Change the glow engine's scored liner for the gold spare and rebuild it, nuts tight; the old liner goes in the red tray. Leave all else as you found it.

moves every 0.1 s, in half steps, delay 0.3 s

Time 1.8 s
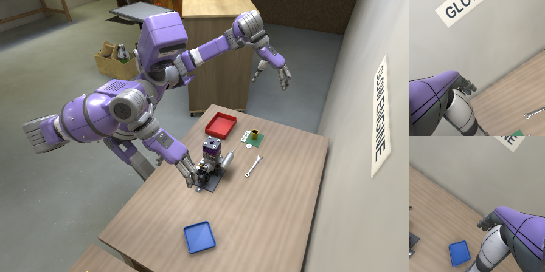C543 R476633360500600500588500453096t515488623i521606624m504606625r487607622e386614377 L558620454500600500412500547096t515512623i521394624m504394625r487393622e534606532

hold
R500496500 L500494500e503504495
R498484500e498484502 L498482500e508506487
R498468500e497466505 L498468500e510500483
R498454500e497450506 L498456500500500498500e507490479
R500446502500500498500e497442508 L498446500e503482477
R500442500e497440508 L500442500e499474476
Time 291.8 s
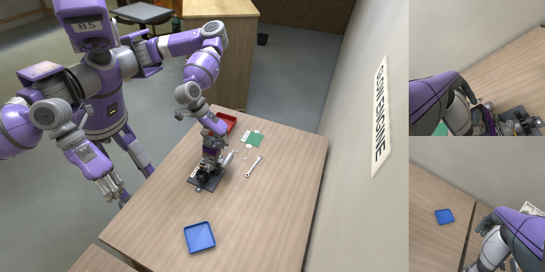C543 R432633348500600500578501438069t515505625i521589625m504589626r488589622e341605349 L506658408500600499401500516005t517468606i518439608m506457574r490460566e506588481

L496508499502398502500e465500424
L498502498502440500500
L500500500502480500500
hold
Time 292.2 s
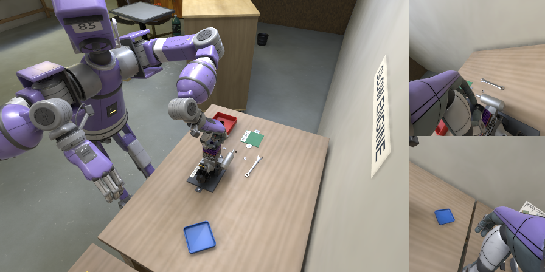C543 R432633348500600500578501438069t515505625i521589625m504589626r488589622e341605349 L505659408500600500420500440005t517468606i518439608m506457574r490460566e499588462

hold
L500500500500502500500t501496500i501504500
L500500502498504500500t501495500i501505500
L502500502i500505500
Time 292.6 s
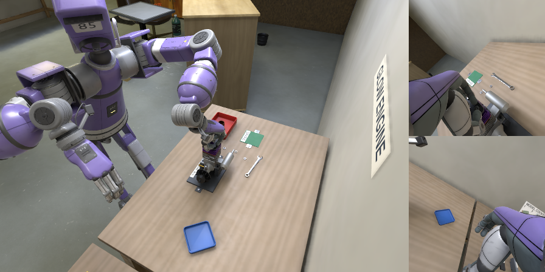C543 R432633348500600500578500438069t515505625i521589625m504589626r488589622e341605349 L505659408500600501426500433005t517467606i518439608m506457574r490460566e498588460

L502500502500504500500t500502500i500505500
L502502502500514500500i501505500
L502502500500532500500t500501499i500501499
L502500500500564500500t500496498i500503498m500500499r500500499
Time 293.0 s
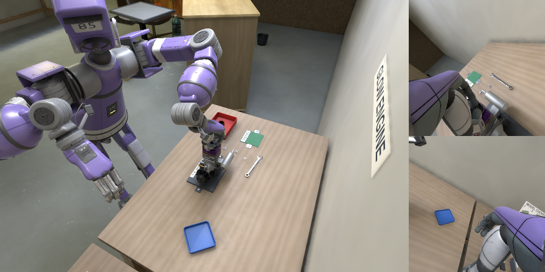C543 R432633348500600500578500438069t515505625i521589625m504589626r488589622e341605349 L505659408500600500424500435000t518465607i518444608m506456574r490460566e498588461

L502500500500596500500i500502498m500500497r500500497e521480566
L502500500500610500500i501503498
L502500500500614500500t501495498i501504498m500500497r500500497e525490594
L502500500500614500500t501494498i501505498m500500497r500499498
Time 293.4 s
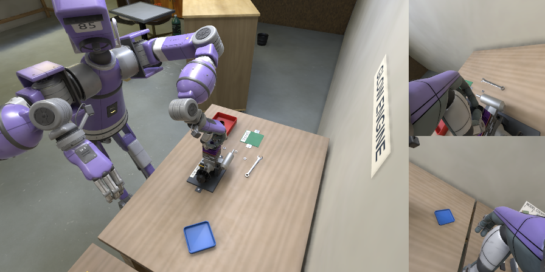C543 R432633348500600500578501438069t515505625i521589625m504589626r488589622e341605349 L506659408500600500404500473000t518466606i519445608m506456573r490460565e501585469

L502502500500612500500i501506497m500500497r500499498e518506603
L502502498500612502500t500493497i501507497m500500497r500499498
L500502498500610502500e507514582
L500502500498592502500i501508495m500500497r500499497e499498555
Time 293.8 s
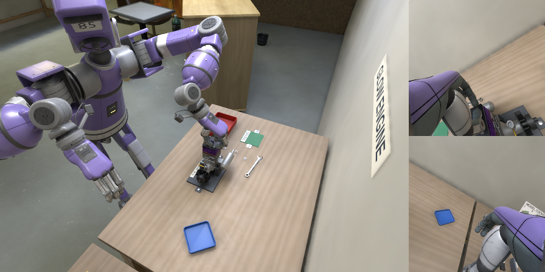C543 R432633348500600500578501438069t515505625i521589625m504589626r488589622e341605349 L506659408500600501421500561000t518465606i519445608m506456569r490459561e506585489

L500502500498578500500t501492496i502509495
L500502500500570500500
L502502500500568502500t501491495i502510494m500499498r500499498e508532515
L500502500500568502500
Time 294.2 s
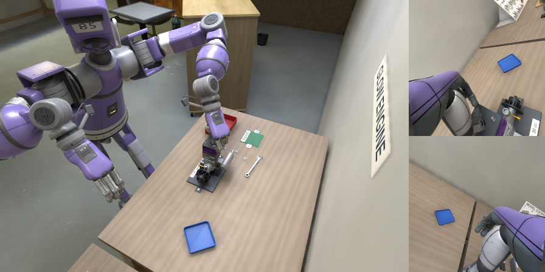C543 R432633348500600500578500438069t515505625i521589625m504589626r488589622e341604349 L506659407500600501468499595000t517465606i519444608m506456566r490458558e506585501

L500502500500570500500
L500502500500576500500
L500502500500586502500
L500502500500598502500
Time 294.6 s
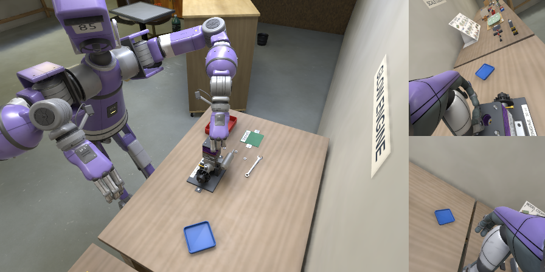C543 R432633348500600500578500438069t515505625i521589625m504589626r488589622e341605349 L506659407501600501518499598000t517464606i520444608m506455564r490457556e508593502

L500502500500604502500e501538417
L498502500500610502500
L498502500500614502500e481514392
L498502502500614500500
